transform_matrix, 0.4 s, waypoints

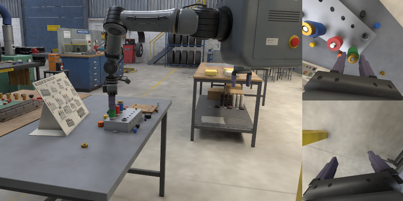R 518 -289 205, 0 0 -100, 0 100 0, 94. L 470 524 126, 0 0 -100, -100 6 0, 41. Base. Camera -891 730 485, 93 -29 -23, -29 -96 2
right matrix: -1.000 0.001 0.000 0.518 0.001 1.000 0.000 -0.289 0.000 0.000 -1.000 0.205; gripper: 0.094
left matrix: -0.062 -0.998 -0.001 0.470 -0.998 0.062 0.005 0.524 -0.005 0.001 -1.000 0.126; gripper: 0.041
base: 0.000 0.000 0.000

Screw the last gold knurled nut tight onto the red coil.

left matrix: 0.015 -1.000 -0.001 0.464 -1.000 -0.015 0.005 0.529 -0.005 0.001 -1.000 0.156
